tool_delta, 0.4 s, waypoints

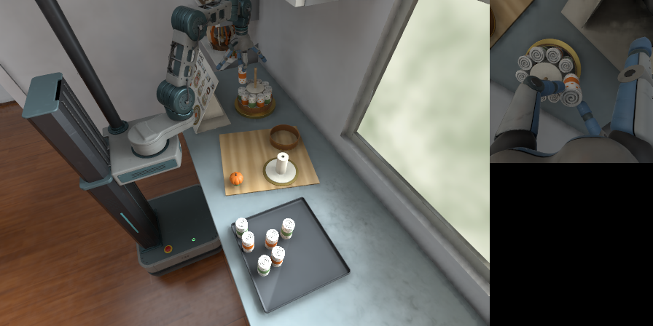R -25 643 1146, 0 100 0, -29 0 96, 38, tips 0 -29 157, 120 0 141, 0 29 158, -118 0 143. Base. Camera 1683, -1 78 63, 100 2 0

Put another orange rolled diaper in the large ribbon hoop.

R499507542500499500485t500501500i500500500m500497499r500500500 B500500500
